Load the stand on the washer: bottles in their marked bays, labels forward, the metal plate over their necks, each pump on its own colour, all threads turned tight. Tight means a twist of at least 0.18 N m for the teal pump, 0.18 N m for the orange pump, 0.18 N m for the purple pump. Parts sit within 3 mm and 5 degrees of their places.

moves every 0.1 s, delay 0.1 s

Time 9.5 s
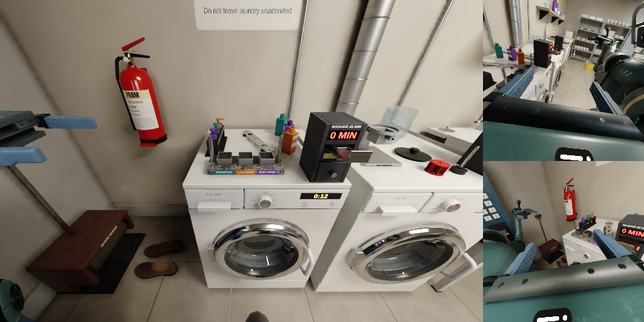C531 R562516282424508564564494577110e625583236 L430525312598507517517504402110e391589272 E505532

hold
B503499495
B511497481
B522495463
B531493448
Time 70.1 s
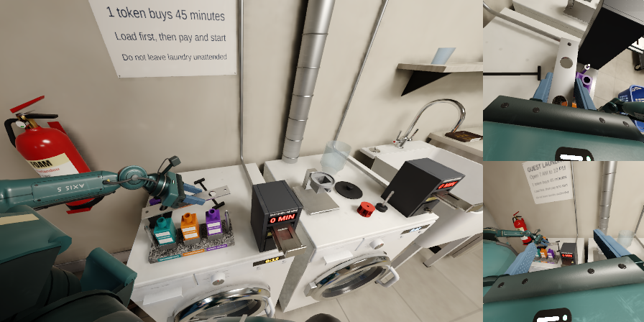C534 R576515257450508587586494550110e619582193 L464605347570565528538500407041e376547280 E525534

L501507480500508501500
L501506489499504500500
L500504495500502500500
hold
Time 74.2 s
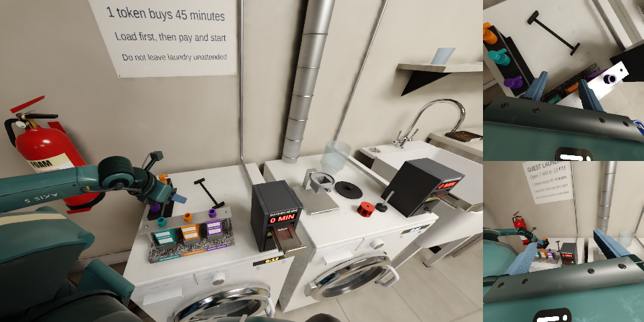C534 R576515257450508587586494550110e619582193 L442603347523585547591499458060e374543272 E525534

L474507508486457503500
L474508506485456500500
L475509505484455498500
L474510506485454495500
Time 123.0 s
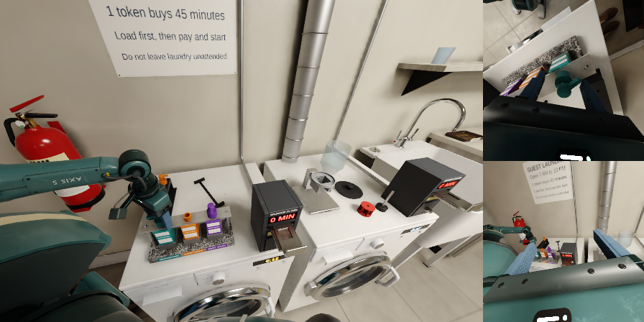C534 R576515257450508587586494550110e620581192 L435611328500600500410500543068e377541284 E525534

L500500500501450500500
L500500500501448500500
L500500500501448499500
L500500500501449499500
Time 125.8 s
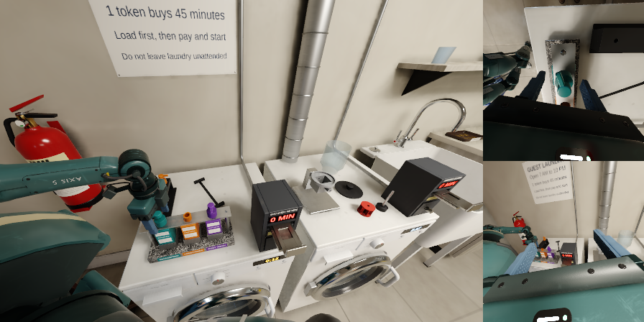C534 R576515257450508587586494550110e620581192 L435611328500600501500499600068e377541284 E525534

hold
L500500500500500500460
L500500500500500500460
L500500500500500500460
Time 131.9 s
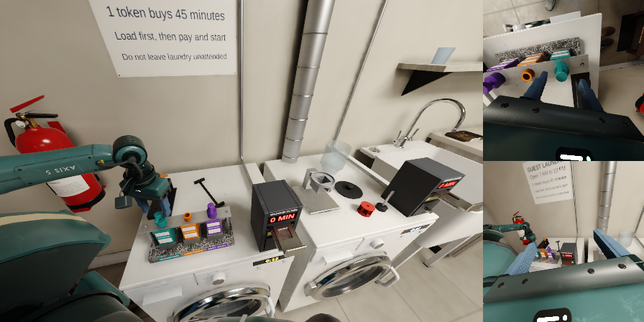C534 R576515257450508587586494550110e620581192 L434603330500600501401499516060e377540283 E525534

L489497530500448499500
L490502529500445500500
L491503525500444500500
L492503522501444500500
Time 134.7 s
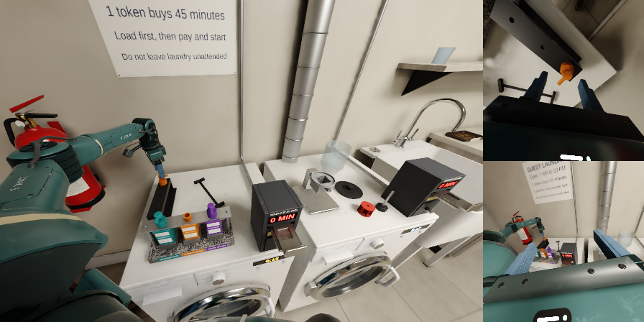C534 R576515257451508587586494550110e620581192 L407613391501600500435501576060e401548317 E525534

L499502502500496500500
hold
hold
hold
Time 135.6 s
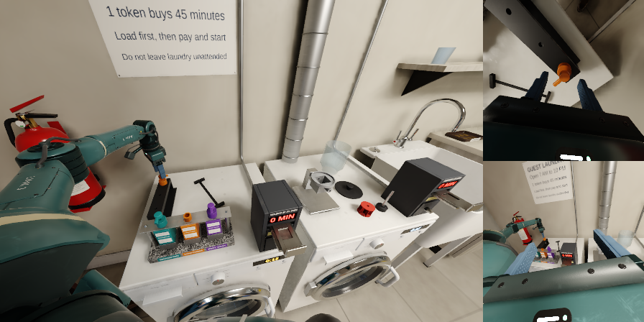C534 R576515257450508587586494550110e620581192 L406616392501600500428501569053e403550318 E525534

L500526499500500501495
L500521499
L500513500
hold
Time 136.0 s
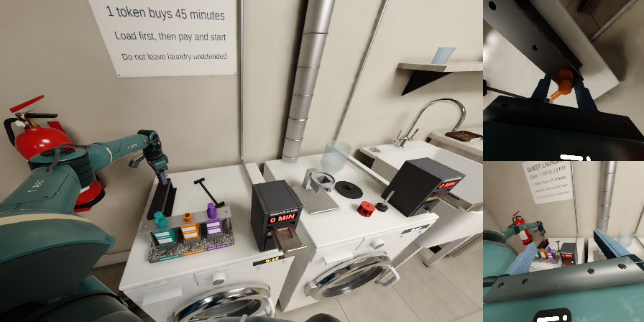C534 R576515257450508587586494550110e620581192 L405625392500600500428500569045e404553319 E525534

L500501500
L500500500500500500474
hold
hold
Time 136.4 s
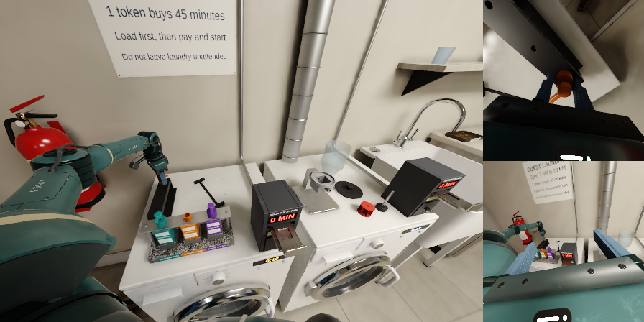C534 R576515257450508587586494550110e620581192 L405626392500600500428500569033e405554319 E525534

hold
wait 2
L500486500
L500470500
L500452500500501500500
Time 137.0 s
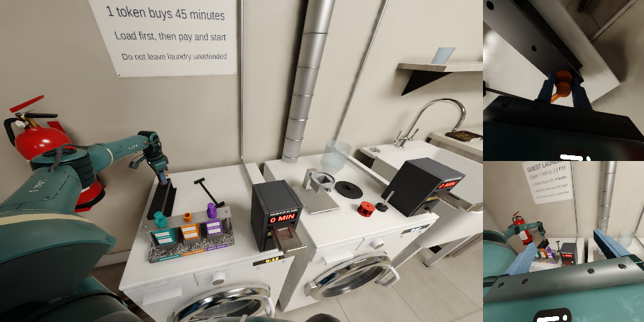C534 R576515257450508587586494550110e620581192 L405626392500600500428500570032e404553319 E525534

L501441497500504500500
L508438489500511500500
L517445479500518500500
L527461466500525500500
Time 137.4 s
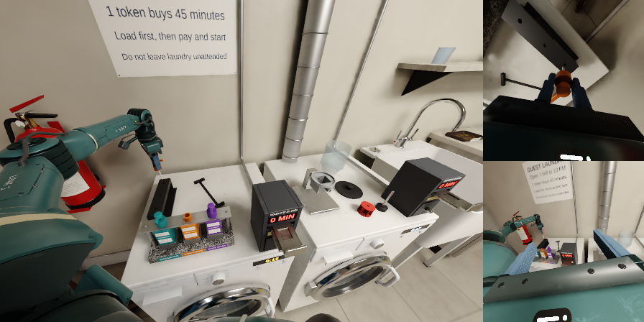C534 R576515257450508587586494550110e620581192 L407601390500600500434500575032e399545315 E525534

L535478456500530500500
L539490450499536500500
L541496449498540500500
L542498449499541500500
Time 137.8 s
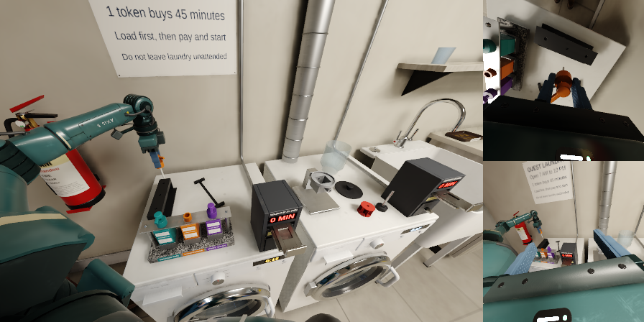C534 R576515257450508587586494550110e620581192 L421589373499600501472498596032e389542305 E525534

L542499448499540500500
L542499448499536500500
L541500449498531499500
L537502455498524499500
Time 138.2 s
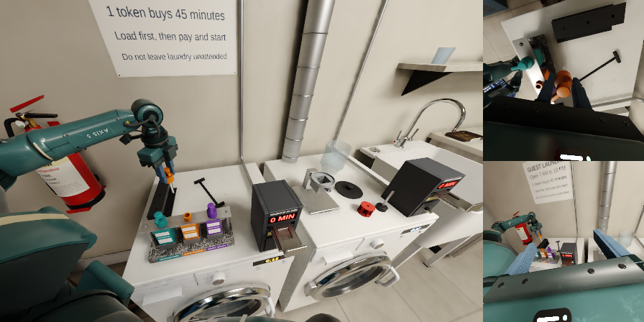C534 R576515257450508587586494550110e620581192 L437588353499600502524498597032e385542300 E525534

L531504462499517499500
L522506473499511500500
L513507484499506500500e503498504
L507506493499503499500
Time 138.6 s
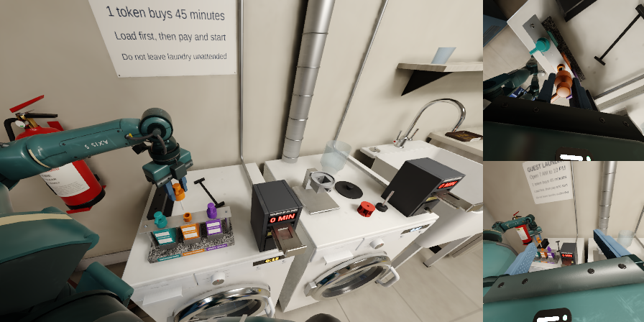C534 R576515257450508587586494550110e620581192 L452588335500600501553499585032e386543302 E525534

L503504497
L501502499
hold
hold
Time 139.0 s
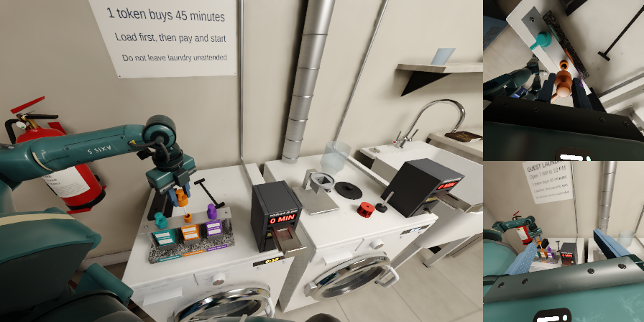C534 R576516257450508587586494550110e619582192 L455592333500600501557499582032e387543302 E525534

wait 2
L500507500500501501500
L500515501500502501500
L500524501
L500529501500501500500
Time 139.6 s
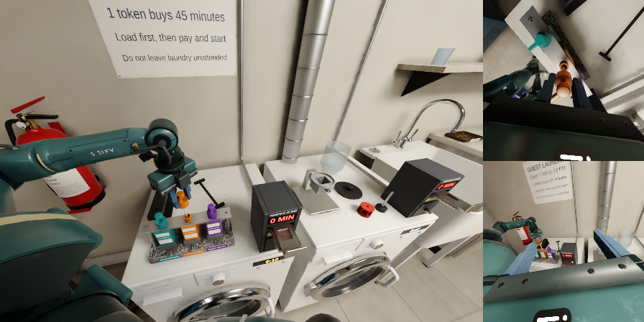C534 R576516257450508587586494550110e619582192 L455595333499600501558500582032e387544302 E525534

L500527501
L500521501500501500500
L500512500
L500505500
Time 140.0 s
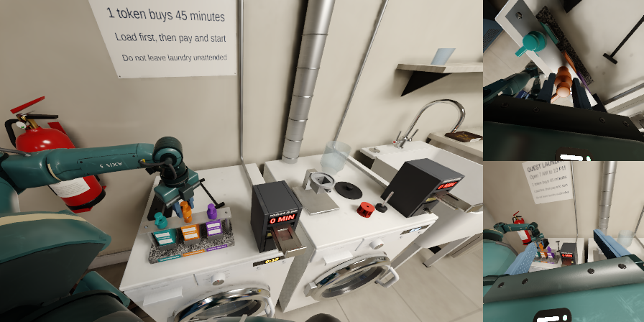C534 R576516257450508587586494550110e619582192 L455606333499600500559500581032e387546303 E525534

L500501500
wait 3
L500500500
hold
hold
L500501500
L500502500
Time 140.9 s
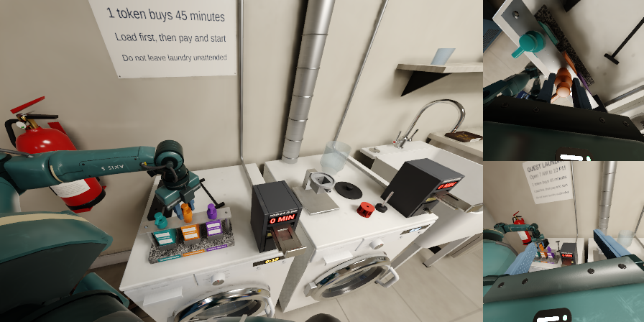C534 R576516257450508587586494550110e619582192 L455607333499600500559500581032e387546303 E525534

L500503500
L500504500
L500505500
L500506500
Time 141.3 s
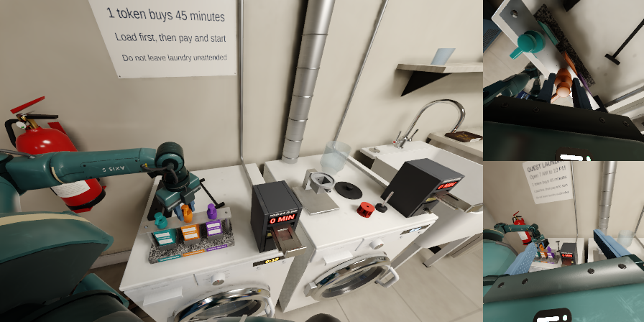C534 R576516257450508587586494550110e619582192 L455609333499600500559500581032e387546303 E525534

L500506500
L500506500
L500505500
L500500500
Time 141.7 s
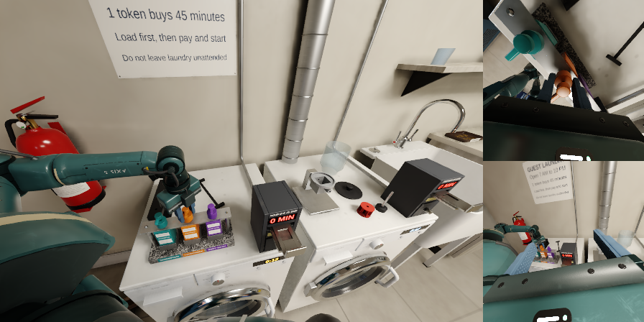C534 R576516257450508587586494550110e619582192 L455611333499600500559500581032e388547303 E525534

hold
hold
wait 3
L501500500500523500500
L501500500500546500500
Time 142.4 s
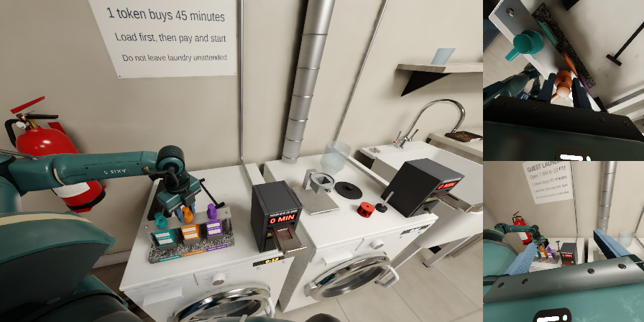C534 R576516257450508587586494550110e619582192 L455611333499600500559500581032e388547303 E525534

L501500500499554501500
L501500500499555501500
L501500500499556501500
L501500500499555501500
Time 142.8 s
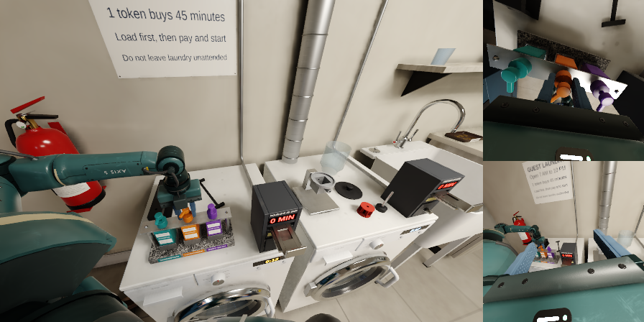C534 R576516257450508587586494550110e619582192 L455611333500600501598500520032e388547303 E525534

L501500500499555502500
L501500499499556502500
L500500499500556502500
L500500499500555501500
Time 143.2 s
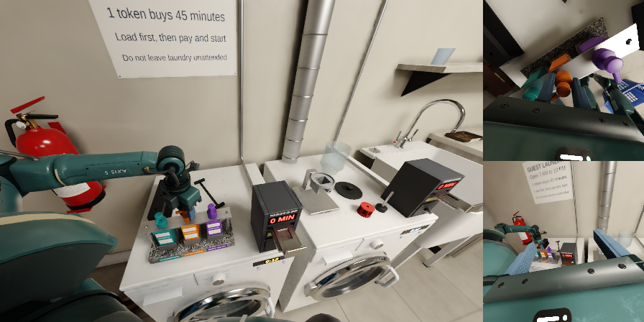C534 R576516257450508587586494550110e619582192 L455611333500600500581500441032e388547303 E525534

L500500500500555501500
L500501500500555502500e500497502
L500501500500555502500
L500500500500555502500
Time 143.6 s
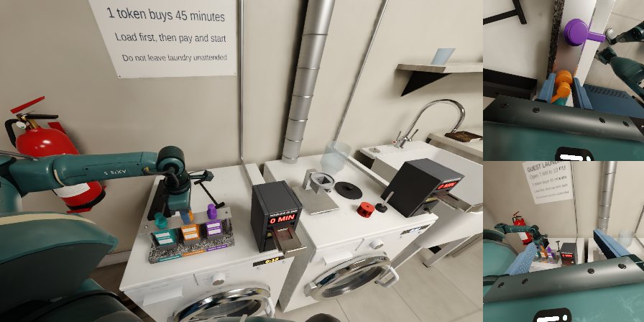C534 R576516257450508587586494550110e619582192 L455611333500600500511501401032e388547303 E525534

L500500500499555501500
L500500500499556501500
L500500499499555501500
L500500499499555501500
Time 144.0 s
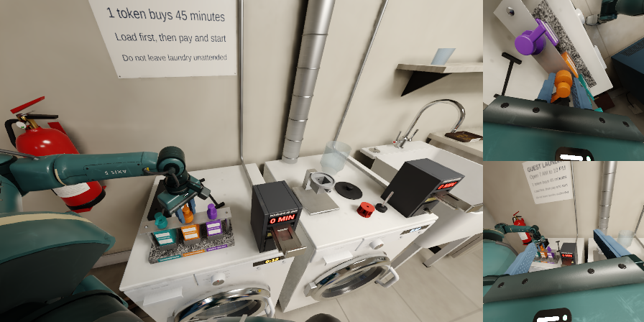C534 R576516257450508587586494550110e619582192 L455611333499600501434500425032e388547303 E525534

L500500499499555501500
L500500499499556502500
L499500500499555502500
L499500500499554502500
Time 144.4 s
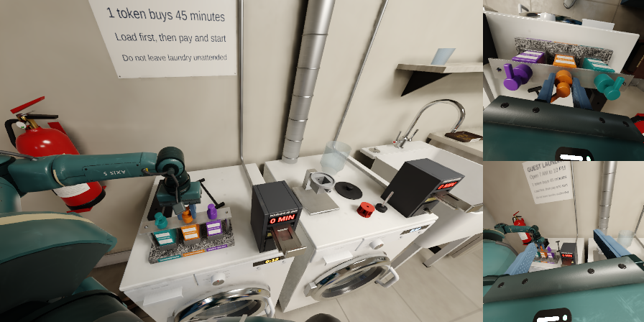C534 R576516257450508587586494550110e619582192 L455611333500600501400500497032e388547303 E525534

L499500500499543502500
L499500500500531502500
L499500500500520502500
L499500500500512501536
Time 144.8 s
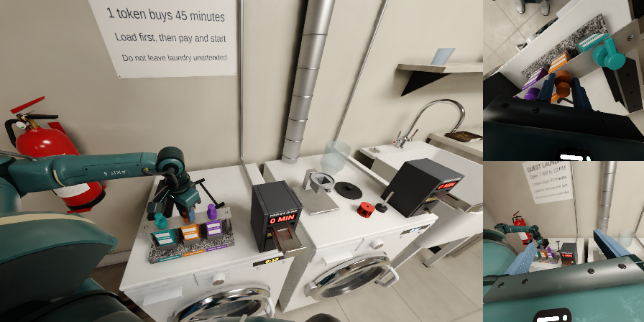C534 R576516257450508587586494550110e619582192 L455612333500600500419500558032e387547303 E525534

hold
hold
hold
hold
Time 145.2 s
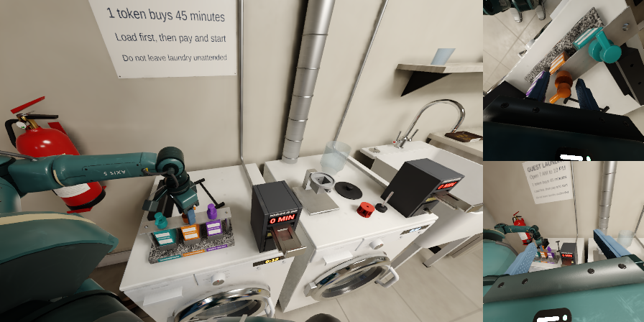C534 R576516257450508587586494550110e619582192 L455612333500600500425499567055e387547303 E525534

hold
L500500500500497500500
L501500500501478500500e500497502
L501500500501457499500
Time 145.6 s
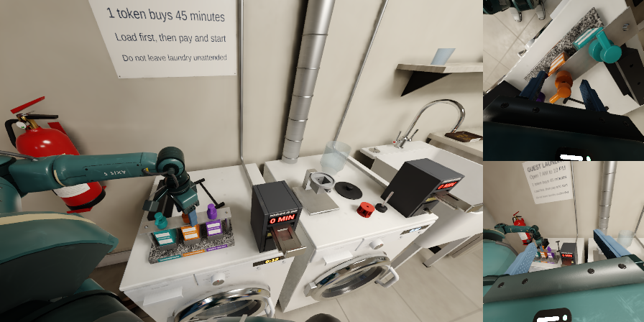C534 R576516257450508587586494550110e619582192 L455612333499600500425499566068e387547303 E525534

L501500500501448499500
L500501500500446499500
L500501500500446499500
L500500500501446499500
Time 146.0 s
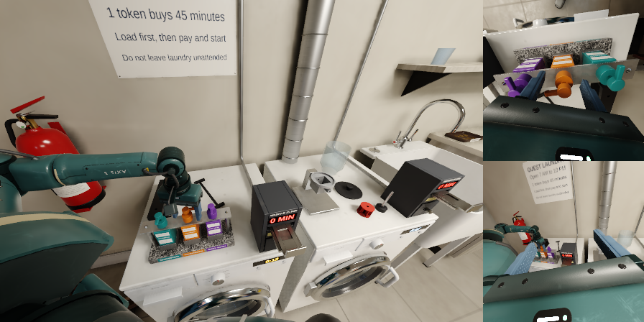C534 R576516257450508587586494550110e619582192 L455611333499600501401499510068e388546303 E525534

L501500500501446499500
L500500500501446499500
L500500501501446499500
L500500500500446499500
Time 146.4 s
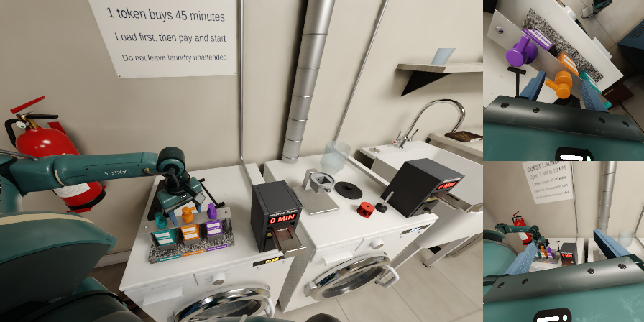C534 R576516257450508587586494550110e619582192 L455612333500600501431500428068e388547303 E525534

L501500500500447499500e501497502
L501499501501446500500
L500500501501446500500
L499501500501446499500
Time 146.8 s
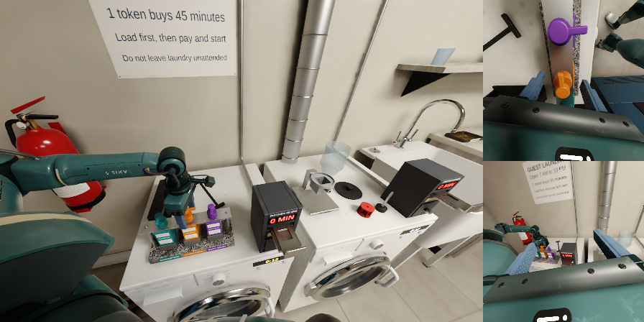C534 R576516257450508587586494550110e619583192 L455612333499600501505501400068e388547304 E525534

L499500500501446499500
L500499501501446499500
L500500501501446499500
L500500500501446499500
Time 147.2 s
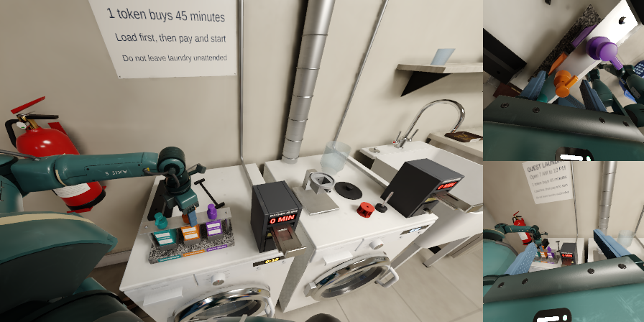C534 R576516257450508587586494550110e619583192 L455612333499600501576501435068e388547303 E525534

L500500500501446499500
L499500500500446499500
L499500500500446499500
L499500500501446500500
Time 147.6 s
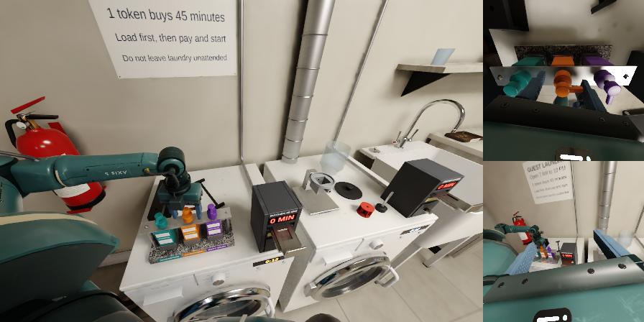C534 R576516257450508587586494550110e619583192 L455612333500600501599500510068e388548303 E525534

L500500499501446500500e500497502
L500500499501448499500
L500500500500458499500
L499501500500469499500
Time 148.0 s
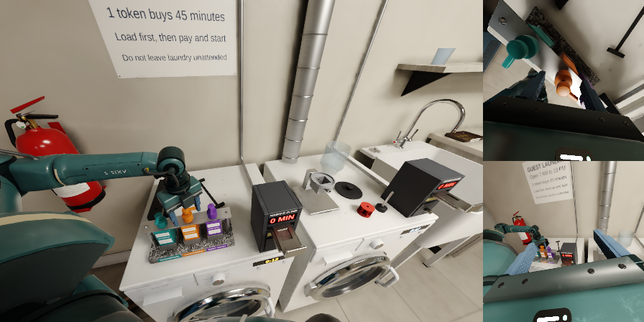C534 R576516257451508587586494550110e619582192 L455611333499600501562499578068e387546303 E525534

L500500500500483500500
hold
hold
L500500500500500500460
